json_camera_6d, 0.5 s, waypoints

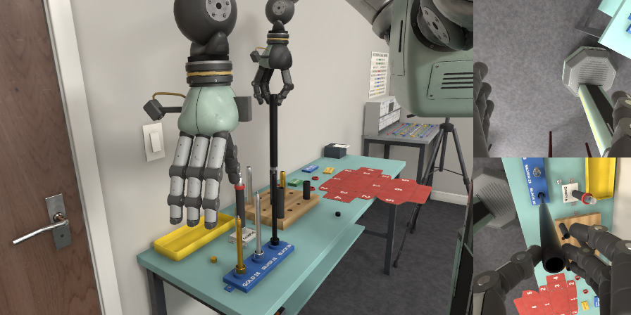R 106 -168 884, -3 94 33, -73 -25 64, 17, tips 0 -18 144, 23 27 147, 0 17 146, -23 27 147. L -28 48 435, 4 97 26, 32 -26 91, 126, tips 0 76 145, 23 -74 147, 0 -74 147, -23 -74 147. Base. Camera 524, -4 -97 -26
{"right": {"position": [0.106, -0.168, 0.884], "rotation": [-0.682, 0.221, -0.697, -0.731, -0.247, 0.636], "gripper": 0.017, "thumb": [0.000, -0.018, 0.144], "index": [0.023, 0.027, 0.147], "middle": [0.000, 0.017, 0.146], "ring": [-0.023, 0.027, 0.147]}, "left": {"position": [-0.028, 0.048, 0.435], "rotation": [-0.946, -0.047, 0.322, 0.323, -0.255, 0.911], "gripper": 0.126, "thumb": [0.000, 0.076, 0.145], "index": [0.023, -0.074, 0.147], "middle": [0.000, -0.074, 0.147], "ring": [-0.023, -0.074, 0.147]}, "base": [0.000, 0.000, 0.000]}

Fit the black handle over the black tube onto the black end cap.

{"right": {"position": [0.108, -0.144, 0.891], "rotation": [-0.682, 0.221, -0.697, -0.731, -0.247, 0.636], "gripper": 0.003, "thumb": [0.000, 0.000, 0.136], "index": [0.023, 0.028, 0.147], "middle": [0.000, -0.006, 0.136], "ring": [-0.023, 0.028, 0.147]}, "left": {"position": [-0.028, 0.048, 0.435], "rotation": [-0.945, -0.047, 0.322, 0.323, -0.255, 0.911], "gripper": 0.126, "thumb": [0.000, 0.076, 0.145], "index": [0.023, -0.074, 0.147], "middle": [0.000, -0.074, 0.147], "ring": [-0.023, -0.074, 0.147]}, "base": [0.000, 0.000, 0.000]}
